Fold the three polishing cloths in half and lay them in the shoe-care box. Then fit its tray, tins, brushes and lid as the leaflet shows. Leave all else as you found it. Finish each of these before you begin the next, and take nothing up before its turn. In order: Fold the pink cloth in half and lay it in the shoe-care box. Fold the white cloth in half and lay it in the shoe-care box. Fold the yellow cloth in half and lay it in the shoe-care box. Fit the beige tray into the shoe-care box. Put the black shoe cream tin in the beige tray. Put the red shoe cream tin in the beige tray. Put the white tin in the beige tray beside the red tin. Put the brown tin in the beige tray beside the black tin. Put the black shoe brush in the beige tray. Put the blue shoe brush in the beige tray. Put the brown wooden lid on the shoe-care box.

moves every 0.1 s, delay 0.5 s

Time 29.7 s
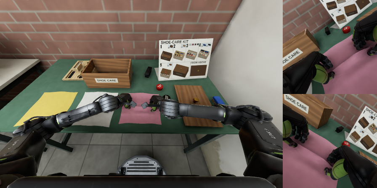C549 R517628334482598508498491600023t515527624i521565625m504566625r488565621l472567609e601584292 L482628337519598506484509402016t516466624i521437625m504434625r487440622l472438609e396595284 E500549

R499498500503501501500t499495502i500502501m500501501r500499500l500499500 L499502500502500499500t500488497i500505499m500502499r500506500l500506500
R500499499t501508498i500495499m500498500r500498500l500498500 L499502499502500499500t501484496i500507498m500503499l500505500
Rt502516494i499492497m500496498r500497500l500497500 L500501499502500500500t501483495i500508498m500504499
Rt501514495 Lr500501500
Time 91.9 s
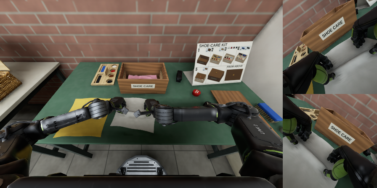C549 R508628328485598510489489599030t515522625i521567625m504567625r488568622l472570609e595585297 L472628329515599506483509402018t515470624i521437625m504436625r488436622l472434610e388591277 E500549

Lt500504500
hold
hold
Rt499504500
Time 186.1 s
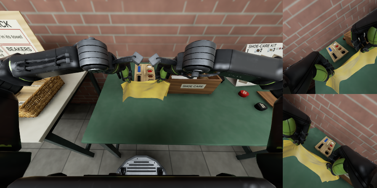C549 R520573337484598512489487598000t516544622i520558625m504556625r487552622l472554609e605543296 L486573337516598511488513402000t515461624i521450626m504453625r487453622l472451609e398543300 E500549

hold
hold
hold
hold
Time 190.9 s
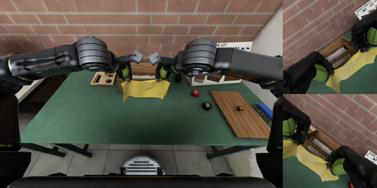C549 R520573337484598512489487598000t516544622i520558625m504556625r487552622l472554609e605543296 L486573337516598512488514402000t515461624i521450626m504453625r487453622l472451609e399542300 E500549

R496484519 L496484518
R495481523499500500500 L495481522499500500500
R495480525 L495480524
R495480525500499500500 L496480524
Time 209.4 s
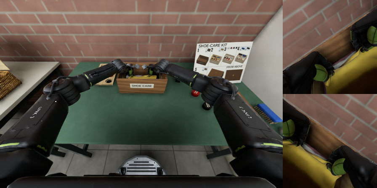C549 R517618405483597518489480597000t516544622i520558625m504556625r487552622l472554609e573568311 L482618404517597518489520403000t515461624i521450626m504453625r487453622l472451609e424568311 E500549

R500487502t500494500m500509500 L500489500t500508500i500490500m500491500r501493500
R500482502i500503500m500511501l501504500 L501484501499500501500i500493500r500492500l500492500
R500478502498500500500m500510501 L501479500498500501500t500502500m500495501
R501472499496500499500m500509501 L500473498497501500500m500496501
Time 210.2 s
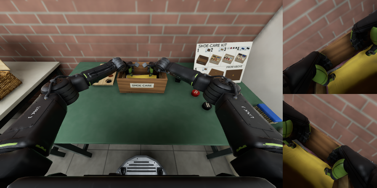C549 R517613406483596522490476596024t515527624i521567625m504565624r487567622l472569609e574567311 L482613406517596522490524403024t515473624i521433625m504435625r488434622l472431610e424567311 E500549

R500470480495499499500m500495500 L501470481495501500500
R500483487 L501484488
L500495495
hold
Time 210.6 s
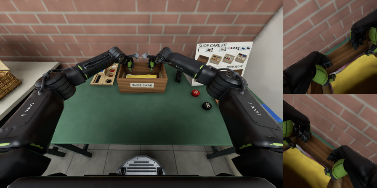C549 R517601404484597516489482598029t515526624i521567626m504573625r487568622l473570609e575559311 L482601403517597516489518402027t515474625i521432625m504431626r487432622l472431610e422560311 E500549

hold
L500498499 B501500500
B507500500
B519500500
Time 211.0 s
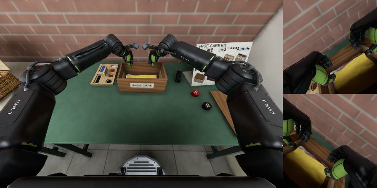C549 R517589397485598511488488598026t515526624i521567626m504568625r487568622l473570609e579552311 L482589396516598510488512401026t515474625i521432625m504432626r487432622l472431610e419553311 E500549

B531499501
B538499501
B539499501
B532500501
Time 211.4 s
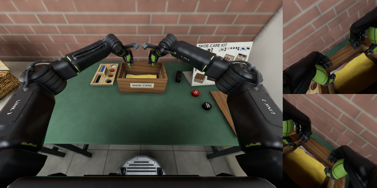C549 R517589397485598510488488599026t515526624i521567626m504568625r487568622l473570609e579552311 L482589396517598510488512401026t515474625i521432625m504432626r487432622l472431610e419553311 E500549

B520500501
hold
hold
hold
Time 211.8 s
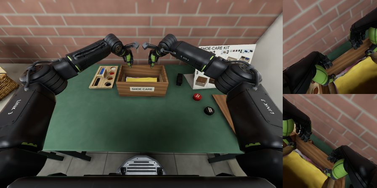C549 R517589397485598510488488599026t515526624i521567626m504568625r487568622l473570609e578553312 L482589397517598510488512401026t515474625i521432625m504432626r487432622l472431610e419553312 E500549

hold
hold
hold
hold
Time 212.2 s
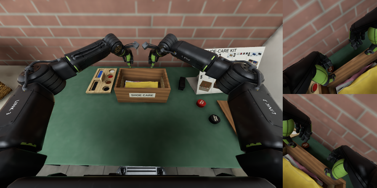C550 R517589395485598510488488599026t515526624i521567626m504568625r487568622l473570609e580552308 L482589395517598510488512401026t515474625i521432625m504432626r487432622l472431610e418553308 E500549

hold
hold
hold
R504498495t500499500i500501500m500501500r500501500l500501500 L495499499499496500500t500501500l500499500
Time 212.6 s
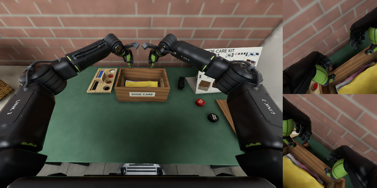C549 R517589397485598510488488599026t515526624i521567626m504568625r487568622l473570609e579552311 L482589396516598510488512401026t515474625i521432625m504432626r487432622l472431610e419553311 E500549

R508497489500499500500t500498500i500502500m500502500r500503500l500503500 L490498499499492499500t500502500i500499500m500498500r500498500l500498500
R513495484500498500500 L484496499499487499500
R515494480500498499500t500497500i500503500m500503500r500503500l500503500 L480495498498484499500t500502500i500498500m500498500r500498500l500497500
R517494479500498499500l500502500 L479495498498483499500i500498500
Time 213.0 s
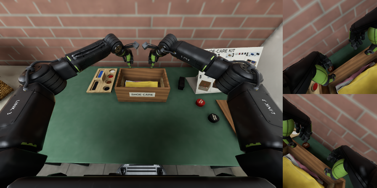C549 R517589397485598510488488599026t515526624i521567626m504568625r487568622l473570609e579552311 L482589396517598510488512401026t515474625i521432625m504432626r487432622l472431610e419553311 E500549

R517494480500497499500t500497500i500503500m500503500r500503500l500503500 L478496498497483499500t500502500i500497500m500498500r500498500l500498500
R517494480 L478496499497483499500i500498500
R516494480500498500500t500496500i500503500m500503500r500503500l500503500 L478496499498483499500t500503500i500498500m500497500r500497500l500498500
R516494479500498500500 L478496498498483499500t500502500r500498500
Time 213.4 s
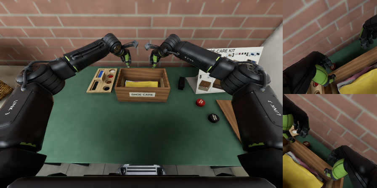C549 R520588393485598510486488598029t515525624i521569626m504569625r487570622l473572609e584552309 L478589396516598510499510401029t515475625i521432625m504431626r487431622l472429610e417552310 E500549

R517494479499497499500t500496500i500503500m500503500r500503500l500503500 L478496498497483499500t500502500i500498500m500498500r500498500l500497500e501493500
R517494480499497499500 L478496499498483499500
R516495480500497499500t501497500i500503500m500503500r500503500l500503500 L479498499499484499500t500502500i500498500m500498500r500498500l500498500
R515497479 L478501498500484498500
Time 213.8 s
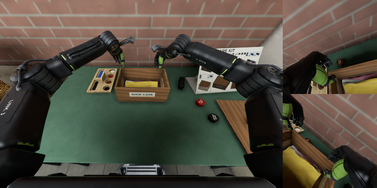C549 R527586384486598510483488598035t515522624i521572626m504572625r487573622l473575609e594551304 L469587396516598511525506403033t515477625i521429625m504429626r487429622l472427610e416551309 E500549

R514496479500497500500t500497500i500503500m500503500r500503500l500503500 L478500498500483498500t500502500i500498500m500498500r500498500l500498500
R514496480500497500500 L478501498501483498500
R514497480500497499500t500497500i500503500m500503500r500503500l500503500 L478503499502483498500t500502500i500498500m500499500r500498500
R514498479500497499500 L478505499503483498500r500499500
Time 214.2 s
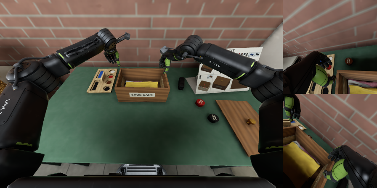C549 R534585376486599509479488597043t514518624i521575626m504576625r487576622l472578609e603551298 L459587396515598511549503413037t515479625i521427625m504427626r487426622l472424610e415549309 E500549

R514499479499497499500t500496500i500504500m500503500r500504500l500504500 L478505499504484498500t500502500m500498500r500498500l500498500
R514499480499497499500t500497500 L478505498504484498500i500499500r500499500
R513499480500497499500t500496500i500504500m500504500r500504500l500503500 L478505498504483498500t501502500i500498500r500498500
R513499480500496499500i500502500 L478506498504483498500r500499500
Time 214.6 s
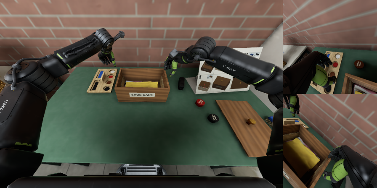C549 R541583367486599510476487596049t515515624i521578626m504579625r487579622l472581609e611551290 L450587396515598515569501427041t515481625i521425625m504425626r487424622l472422610e413550309 E500549

R513499479500496499500t500497500i500503500m500504500r500503500l501501500 L479506499504484497500t500502500m500499500r500498500l500498500e498502500
R513499479500497500500m500502500l500502500 L479506499504484497500i500499500r500499500e499501500
R513499479500497500500t500497500i500503500m500503500r500503500l501501500 L479507499504484498500m500498500
R513498478500497499500l500501500 L480515500503484499500t500501500
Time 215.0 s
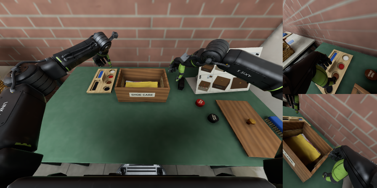C549 R547583359487599509471488595056t515511624i521582626m504582625r487583622l472585609e618551283 L440590397513596524584502446045t514483625i521423625m504423626r487422622l472420610e411552308 E500549

R513498477500496499500t500497500i500503500m500503500r500503500l500503499 L482524502502485499500
R512499477499496500500i500502500 L486531503501487500500
R510500479499497500500t500498500 L488532504501489500500
R507499483500498500500 L491526503500492500500
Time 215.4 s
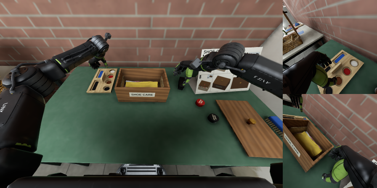C549 R553583350488599509467488593062t515508624i521586626m504586625r487586622l473588609e623552274 L431592397510594532595500469048t515485625i521422625m504422626r487421622l472419610e410553307 E500549

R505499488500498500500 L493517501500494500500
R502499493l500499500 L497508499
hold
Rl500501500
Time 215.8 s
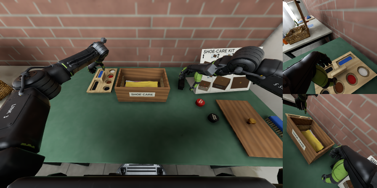C549 R558582341488599508462488592068t515505624i521589626m504589625r487589622l472591609e628552264 L423601398504593537600500491050t515485625i521421625m504420626r487421622l472418610e413558309 E500549

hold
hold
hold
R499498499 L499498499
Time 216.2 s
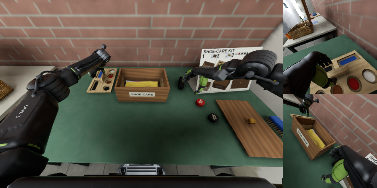C549 R561583336488599508459488590069t515504624i521589626m504589625r487590622l472591608e630552258 L420610400501593537600499500050t515486625i521421625m504420626r487421622l472418610e417562310 E500549

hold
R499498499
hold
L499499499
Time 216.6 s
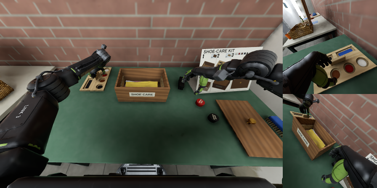C549 R561583336488599508459488590070t515504624i521589626m504589625r487590622l472592608e630552258 L420610400501593537600499500050t515486625i521421625m504420626r487421622l472418610e417562310 E500549

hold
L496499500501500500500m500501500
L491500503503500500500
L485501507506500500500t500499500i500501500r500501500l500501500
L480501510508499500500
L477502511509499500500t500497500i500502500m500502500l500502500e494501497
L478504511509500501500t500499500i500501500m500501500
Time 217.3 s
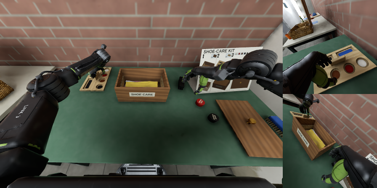C549 R561582336488599508459488591070t515504624i521589626m504589625r487590622l472592608e630552258 L420610400501593537600499500050t515486625i521421625m504420626r487421622l472418610e417562310 E500549

L482507511508500501500t500497500i500502500m500502500r500501500
L488514509505500500500t500499500i500501500
L493518507503500500500r500501500
L497520506r500501500
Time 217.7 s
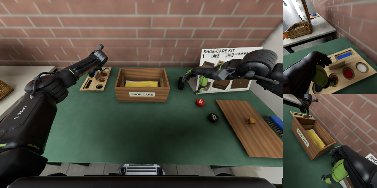C549 R561582336488599508459488590070t515504624i521589626m504589625r487590622l472592608e630552258 L415610403500590544600499500049t515485625i521422625m504421626r487421622l472419610e415563309 E500549

L499518504
L500512503
L499506501
hold
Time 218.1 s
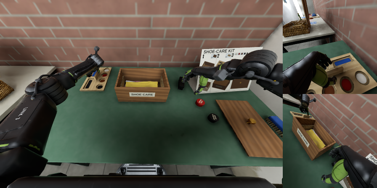C549 R561583336488599508459488590070t515504624i521589626m504589625r487590622l472592608e630552258 L407614409500585553600500500044t515483625i521424625m504423626r487422622l472420610e415565309 E500549

hold
L500499498
hold
hold
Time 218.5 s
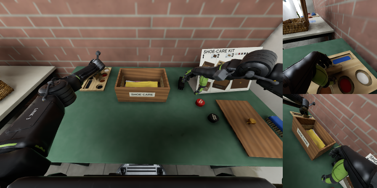C549 R561583336488599507459488591070t515504624i521589626m504589625r487590622l472592608e630552258 L407622411500584554600500500044t515483625i521424625m504423626r487423622l472420610e421569310 E500549

Lt500495500i500510500m500506500r500510500l500510500
hold
Lt500495500i500505500m500506500r500505500l501509499
Lt500495500i500503500m500506500r500503500
Lt500495500
Lt500499500i500501500m500501500
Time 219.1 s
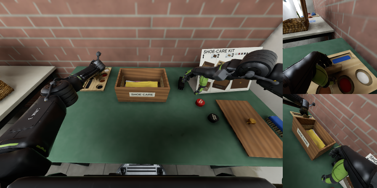C549 R561583336488599508459488591070t515504624i521589626m504589625r487590622l472592608e630552258 L407623411500584554600500500044t515483625i521424625m504424626r487423622l472420610e422570310 E500549

Lt500493498i500504499m500503499
Lt500498500i500501500m500500499
Lt500496500i500505500m500506500r500505500l500504500
Lt500498500
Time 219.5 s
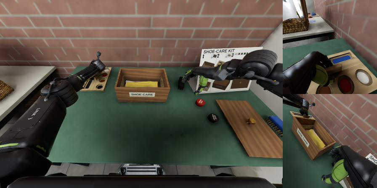C549 R561583336488599508459488591070t515504624i521589626m504589625r487590622l472592608e630552258 L407623411500584554600500500031t515477625i521432625m504431626r487431622l473431609e422570310 E500549

Lt500496500i500505500r500506500l500504500
Lt500496500i500505500m500506500r500506500l500504500
Li500501500m500506500r500506500l500504500
Lt500496500m500501499r500501500l500504500
